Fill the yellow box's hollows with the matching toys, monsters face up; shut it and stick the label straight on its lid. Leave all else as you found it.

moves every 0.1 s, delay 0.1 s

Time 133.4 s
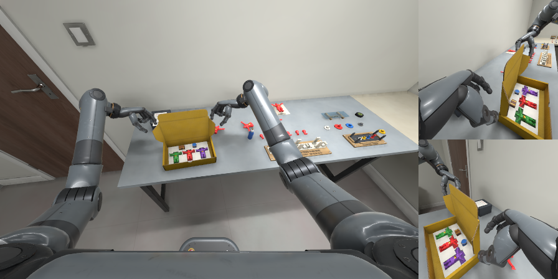C550 R512618381459585466431496573026t517517623i526576625m506544575r487540567e566595295 L429618370548584476450504413025t517482624i526425625m506456575r487460567e411602278 E500550

hold
hold
R491499499501498500500t500502500i500498500 L510501500500498500500t500497500i500503500
R481499500502497501500t500505500i500495500 L519502500500497500500t500498500i500502500
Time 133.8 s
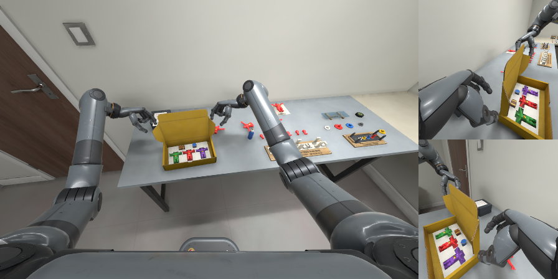C550 R510618381459585466431495572025t517518623i526575625m506544575r487540567e566595295 L430618370548584477451504413024t517482624i526426625m506456575r487460567e411603277 E500550

R478498499503497501500 L523503500500497500500t500494499i499506499m500500498r500499498
R479498497503498500500t500502500i500498500 L523502500501497500500t500497500i500503500m500499500r500499500
R481499494503499500500t500506499i499494499m500500497r500500498 L521501498502498500500t500497500i500503500m500500499
R485500491504500501500t500499500i500499500m500499500r500500501 L520501496503499500500t501494499i500506499m500500497r500500498
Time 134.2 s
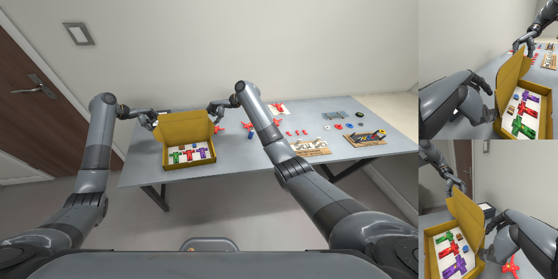C550 R502618380460586468428492569019t517521623i526571625m506544575r487540566e563595295 L439619370549585479455504411019t516478623i526430625m506456574r487459566e414606275 E500550

R489502485507500502500t501503500i500496500m500500499r500500499e510516485 L518501492505499501500t501492499i499507499r500500497
R492505480511500502500t502507499i500494499m500500497r500500497e516522477 L518503487508500501500t501499500i500498500m500500502r500501501
R497508475514500503500t502507500i500495499m500500497r500500497 L515506481512500502500t502500501m500500503
R501509473515500504500t502502501i500504501m500500502r500500502 L511508476516500502500t503500501e511522460
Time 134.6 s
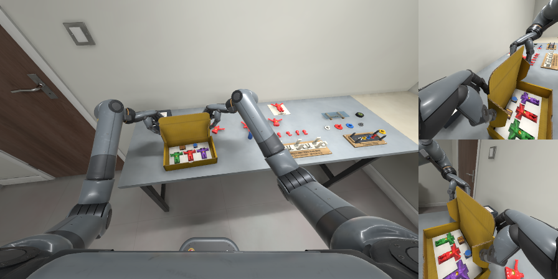C550 R498619374458589479429482568016t515522623i525565624m506544572r487540564e566601290 L446619366548587488455512411017t514478623i525433624m506456573r487460565e417611270 E500550

R503510473516500503500i501507501 L509509473517500502500i500498501
R503511473517500503500i501506501 L507510473517500503500t505496500
R503513474517500503500t502502500 L506512473517500503500
R503516475516500503500 L506513474517500502500t504496500
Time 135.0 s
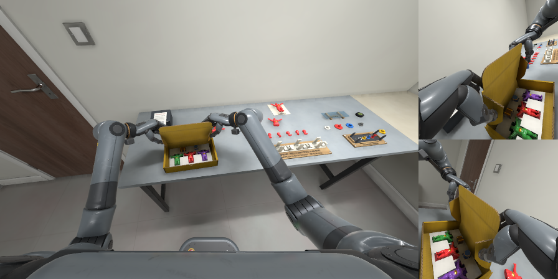C550 R500623363454589504430461560021t516520624i526573625m506544575r487540567e572615269 L448624355543589513454534418020t516479624i526429625m506456575r487460567e422620247 E500550

R503518477515500503500t502503499 L506516476516500502500
R503519480514500503500i500499500 L505518478515500503500t503496499
R503521485511500502500t502504499i500498499 L503520482512500503500i500501499
R503521488508499501500t501503499i500497499 L502521486509500502500i500502499e503498472
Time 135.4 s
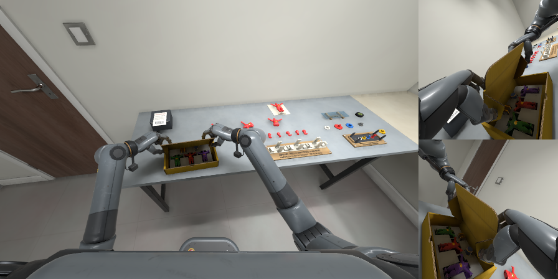C550 R501630356451584521432448551021t517521624i526573625m506544575r487540567e573620256 L450629347541586531453549426019t518478624i526428625m506456575r487460567e426622232 E500550

R504519492507498498500t500506499i499493498m500500499r500500499 L501520489507502503500e492495478
R504515494508497494500t500508499i499490499m500500497r500500497 L499517491506503507500t501498500i500502500e490495484
R505508497509496489500i499491499 L497511495505505513500t500495499i500505499m500500499r500499499
R506503500509494485500m500500497r500500497 L496503498504507517500t499494499i499508499m500500497r500500497
